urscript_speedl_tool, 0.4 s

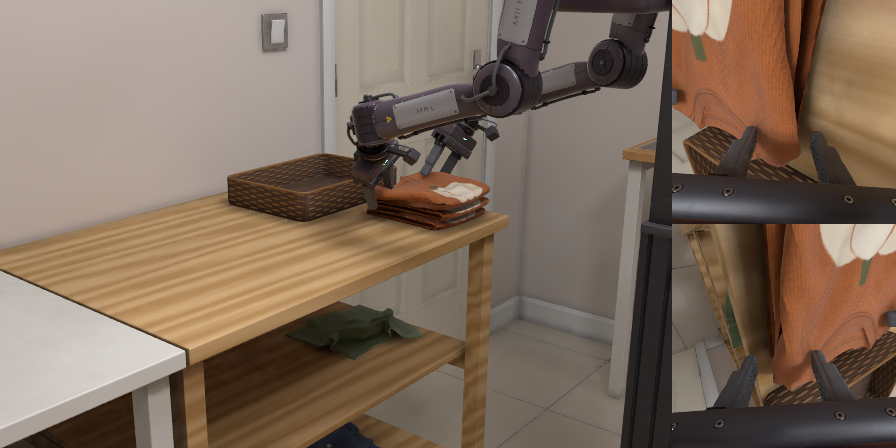R 220 458 1913, -51 84 -19, -57 -50 -66, 55. L 92 461 1766, 13 83 54, -57 51 -65, 55. Base. Camera 1341, 0 29 96, 100 1 0

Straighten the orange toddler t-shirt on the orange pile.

speedl(in_tool([-0.001, 0.010, 0.003, 0.00, 0.00, 0.00]), a=5) # right
rq_move(159) # right
speedl(in_tool([0.000, -0.010, 0.002, -0.01, -0.01, 0.01]), a=5) # left
rq_move(160) # left
set_base([0.000, 0.000, 0.000])
